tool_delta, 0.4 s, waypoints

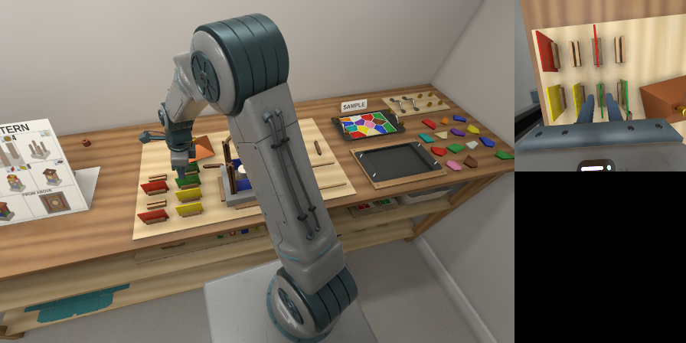R -246 586 462, -19 98 -4, -23 0 97, 22. Camera 682, 0 78 62, 100 0 0

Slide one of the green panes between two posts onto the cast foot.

R495500526500499500500
